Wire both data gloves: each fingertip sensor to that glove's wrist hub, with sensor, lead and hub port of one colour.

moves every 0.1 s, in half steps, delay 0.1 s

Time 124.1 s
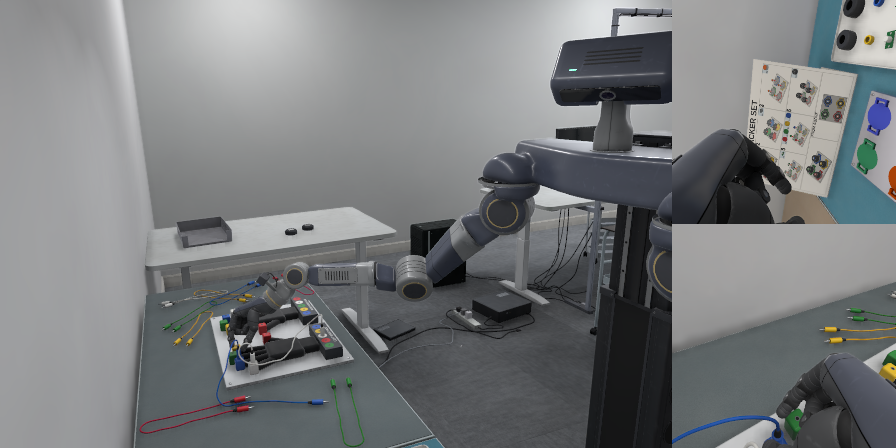C514 R428650540473584453414500551012t515528624i515566625m507544570r490541563l479539559e544610545 L589590341502577436600500503012t515472624i515434626m507457574r490460566l479461560e648617373

R505490503i500499500m500500502
R509480510r500499501
R515466519m500500502r500499501e509496519
R519456524501498499500
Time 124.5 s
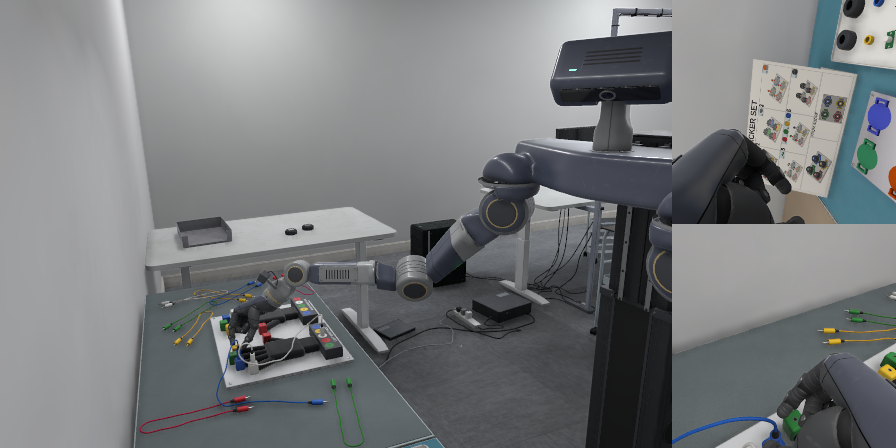C514 R429648540473584453414500550012t515528624i515566625m506544573r490541565l479539559e544610545 L589590341502577436600500503012t515472624i515434626m507457574r490460566l479461560e648617373

R523456520506494497500
R525462513507492496500
R517478507506494497500
R507492502
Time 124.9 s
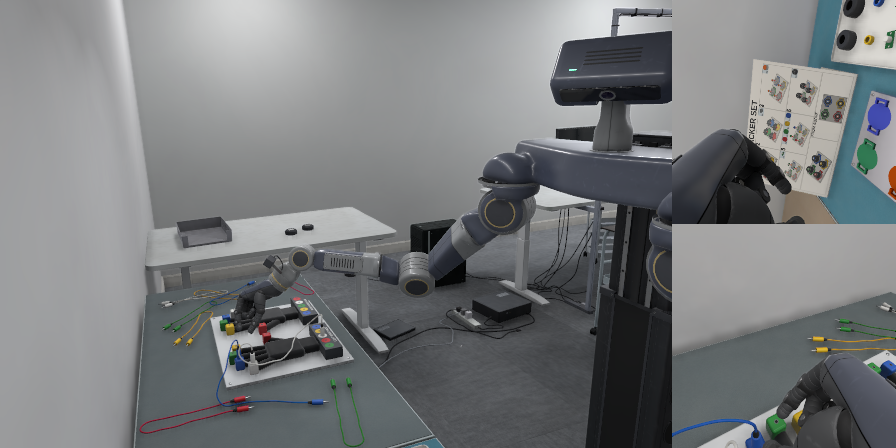C514 R434639545476586455412500548011t515528624i515565625m506544574r490540566l479539559e547609550 L589590341502577436600500503012t515472624i515434626m507457574r490460566l479461560e648617373

hold
hold
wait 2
R501500499
R501502499
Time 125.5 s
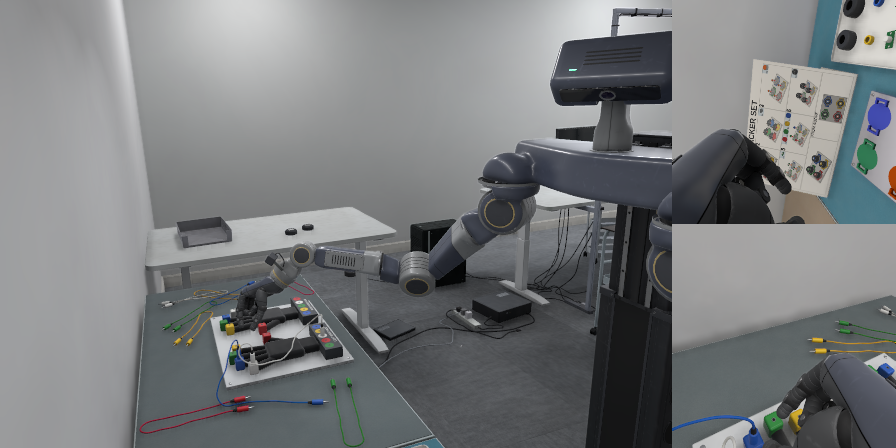C514 R434638545477587456411500547011t515528624i515565625m506544574r490540566l479539559e547609550 L589590341502577436600500503012t515472624i515434626m507457574r490460566l479461560e648617373

hold
hold
hold
B500498499
B501491498
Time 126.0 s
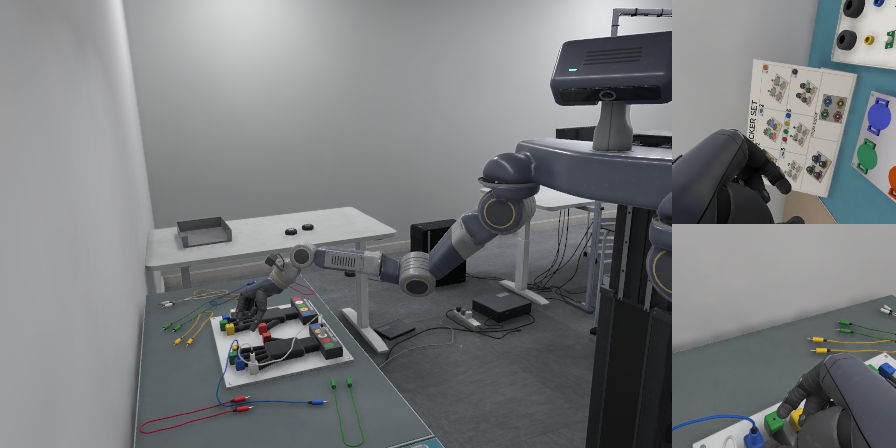C514 R434639545477587456411500547011t515528624i515565625m506544574r490540566l479539559e547609550 L589590341502577436600500503012t515472624i515434626m507457574r490460566l479461560e648617373

B502481495
B502471492
B503461489
B504453487
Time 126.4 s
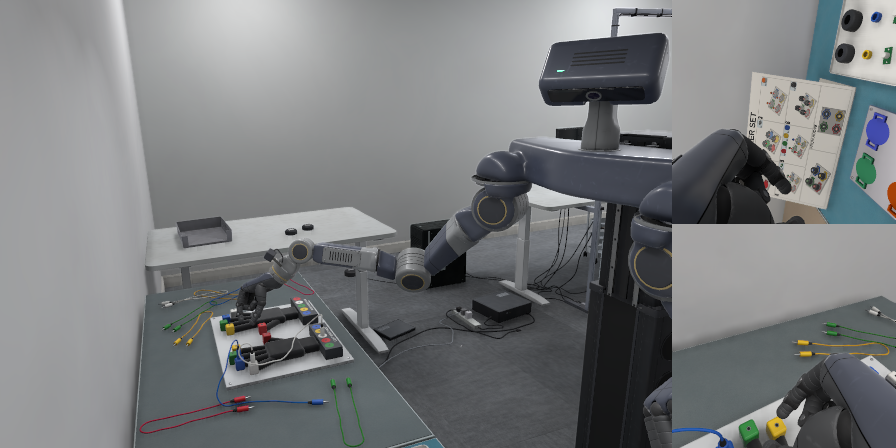C514 R432638554476587457412499548011t515528624i515565625m506544574r490540566l479539559e545609558 L585591347501577436600500501012t515472624i515434626m507457574r490460566l479461560e644617380

B504447486
B504443485
B504439483
B505437482
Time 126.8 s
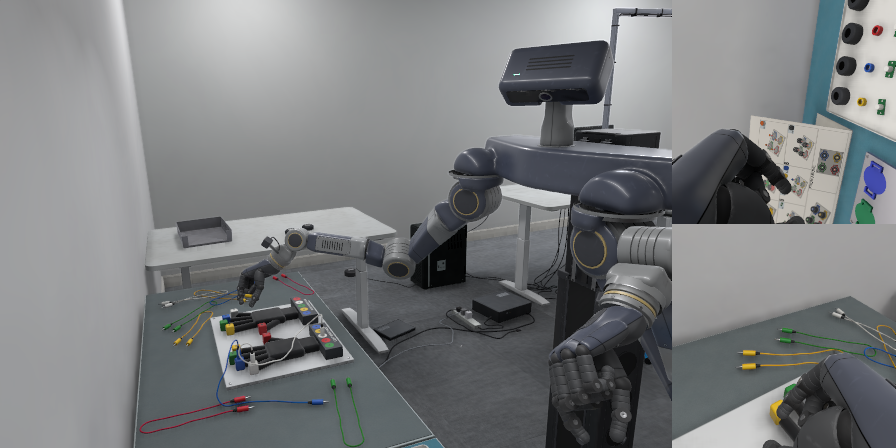C514 R426638588474587458415500552011t515528624i515565625m506544574r490540566l479539559e539609583 L568590375498577436600500496012t515472624i515434626m507457574r490460566l479461560e631617400

B505436482
B505437483
B504440484
B504444485
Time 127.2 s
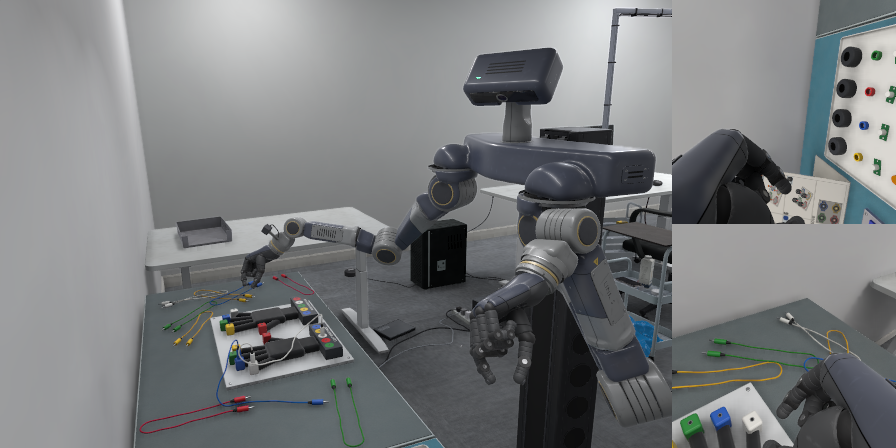C514 R421639625472587459418500557011t515528624i515565625m506544574r490540566l479539559e534609613 L551590405494577436600500491012t515472624i515434626m507457574r490460566l479461560e615617426

B504450486
B503457488
B503465490
B502473492
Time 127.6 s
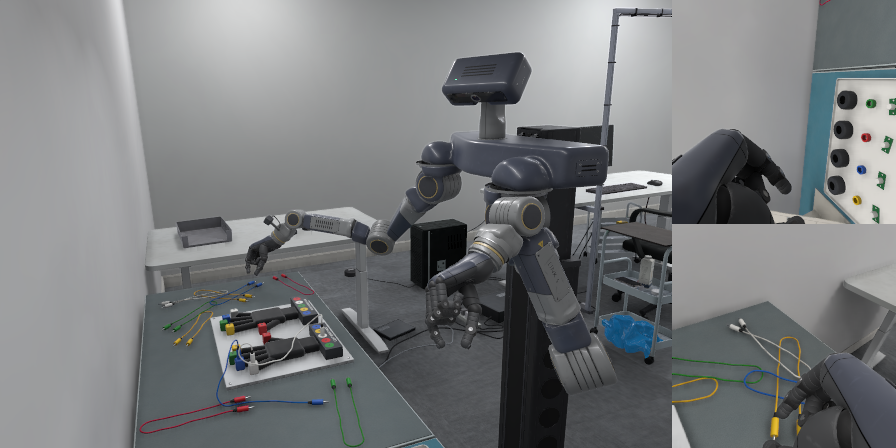C514 R419639654470587460420500560011t515528624i515565625m506544574r490540566l479539559e532609638 L540590428492577436599500487012t515472624i515434626m507457574r490460566l479461560e605617448

L503502495 B501483495
B501492498
B502495499
B503488496
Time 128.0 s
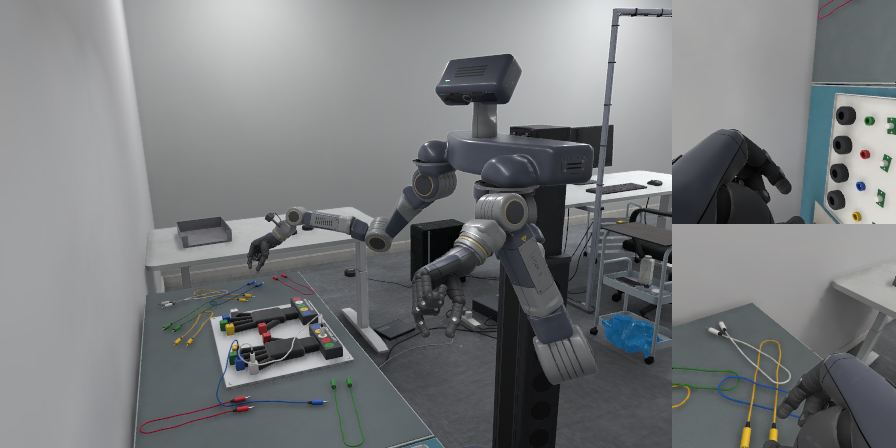C514 R419639662469587460421500561011t515528624i515565625m506544574r490540566l479539559e531610647 L537590434491577436599500486012t515472624i515434626m507457574r490460566l479461560e601617456

B506477493
R499504511 B509466490
B511457488
B512450486
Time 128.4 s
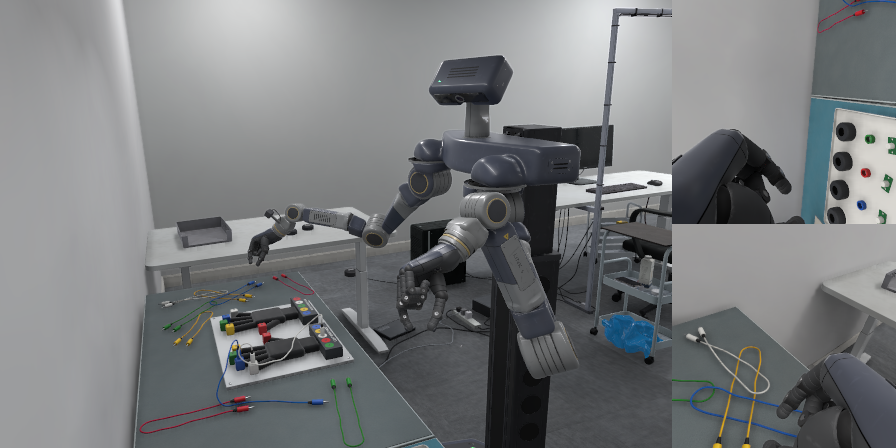C514 R417638673469587462422499563011t515528624i515565625m506544574r490540566l479539559e528609657 L531591442490577437599500484012t515472624i515434626m507457574r490460566l479461560e595617464

B514445484
B515441483
B516438482
B516437481
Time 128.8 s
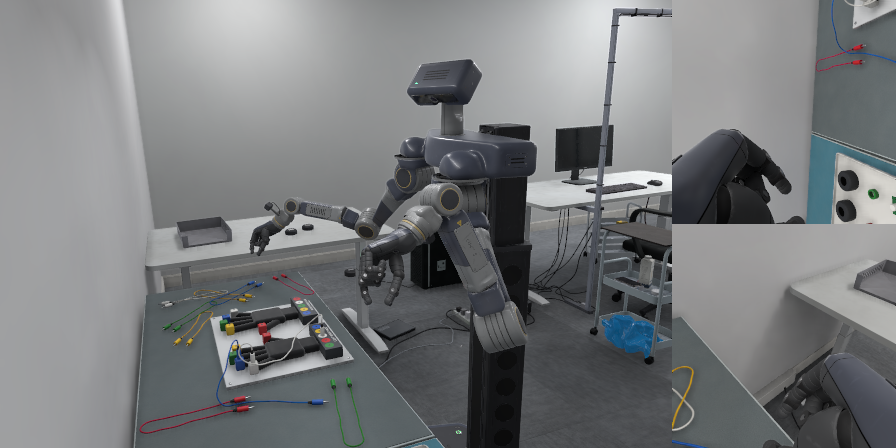C514 R413638709467587463426500567011t515528624i515565625m506544574r490540566l479539559e524609683 L513591473486577438598500478012t515472624i515434626m507457574r490460566l479461560e580617487

B516437481
B515439482
B514443484
B513448485
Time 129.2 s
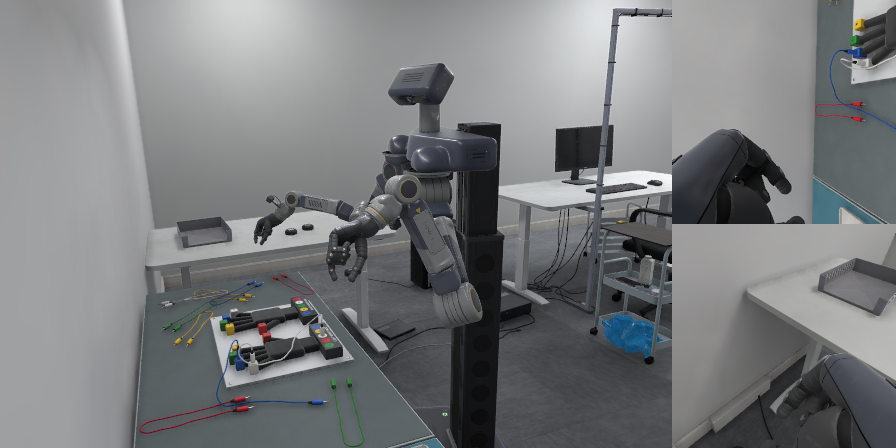C514 R410639746465587465429500571011t515528624i515565625m506544574r490540566l479539559e520609714 L497590505483577438596500473012t515472624i515434626m507457574r490460566l479461560e565617515

B512454487
B510462489
B507472491
B505482494
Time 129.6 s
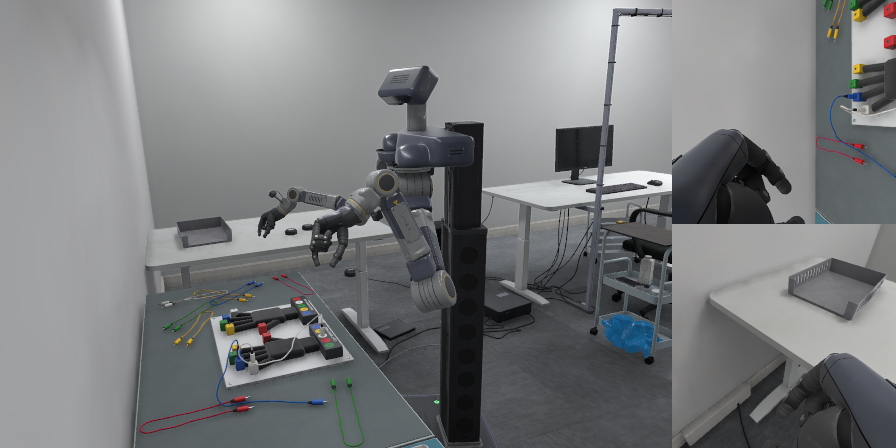C514 R410639770463587466432500573011t515528624i515565625m506544574r490540566l479539559e518609736 L488590526481577439595500470012t515472624i515434626m507457574r490460566l479461560e555617536

B502491497
hold
hold
hold
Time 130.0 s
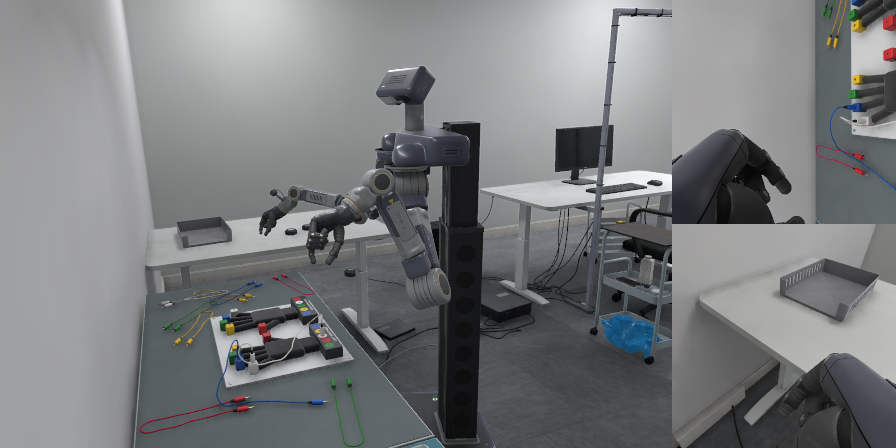C514 R410638776463587467433500574011t515528624i515565625m506544574r490540566l479539559e518610742 L486590531480577439595500469012t515472624i515434626m507457574r490460566l479461560e553617541

hold
R510492499504494496500 L499506499500492500500
R523482493509488492500 L497514494499484501500
R536472489513484488500 L495522491497476500500
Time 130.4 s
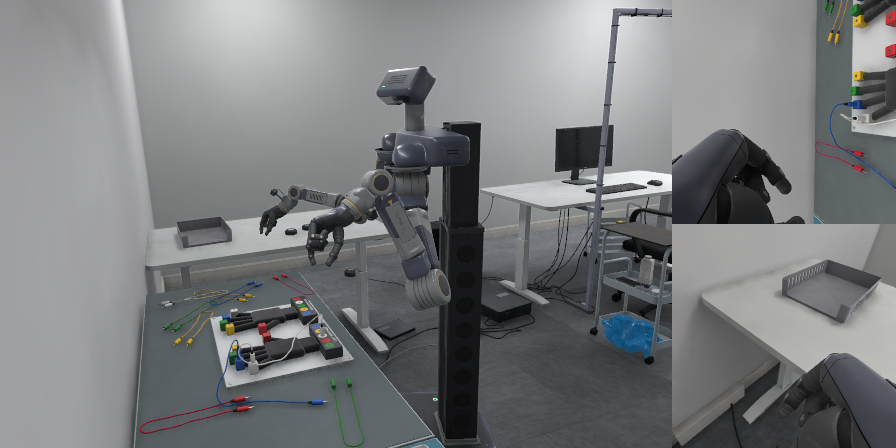C514 R412637775466588468431499572011t515528624i515565625m506544574r490540566l479539559e518609742 L485592530482577438596500473012t515472624i515434626m507457574r490460566l479461560e552617541

R545468484515480484500 L494526487497470500500
R551464482519476483500 L491530484496468501500
R555462480522474483500 L488532484496466501500
R558462481521474484500 L490534482496464501500
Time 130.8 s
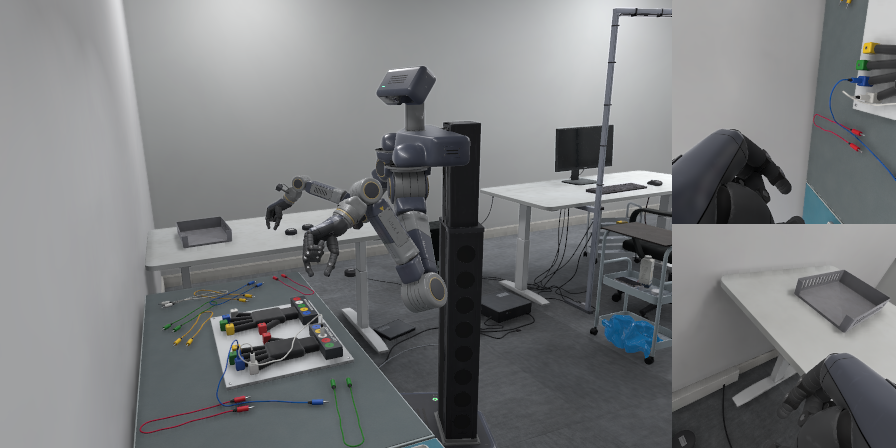C514 R422631772481595476420499560011t515528624i515565625m506544574r490540566l479539559e522609745 L484598527497575434600500495012t515472624i515434626m507457574r490460566l479461560e550621546

R558462481521474484500 L490534482496464501500
R559462479522474486500e529494517 L490534480494464500500
R561462478523474487500e532494517 L490534480496464498500
R562462477525474489500 L490534480496466498500
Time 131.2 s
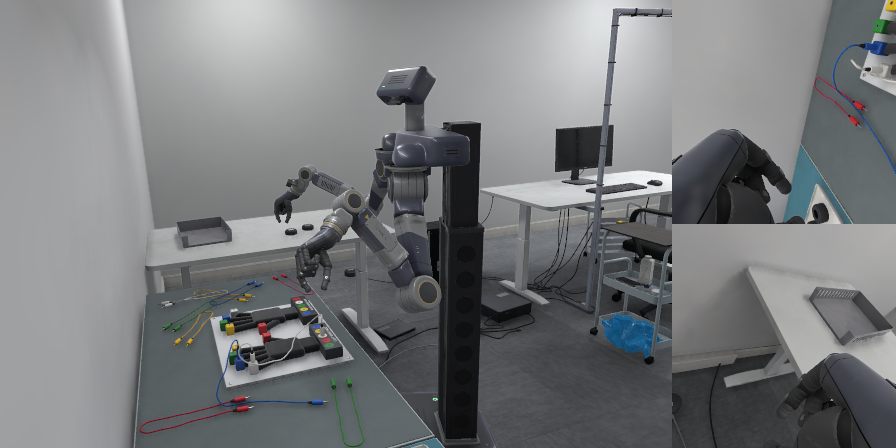C514 R435623769495599491410499543011t515528624i515565625m506544574r490540566l479539559e528609747 L481606523516573433597500523012t515472624i515434626m507457574r490460566l479461560e548625552

R562462477526474490500 L488534478496466498500
R564462478526474490500 L488534478496464498500
R565462477525474491500 L488534478496464498500e478494493
R565462477524474494500 L488536478496466498500e478492490
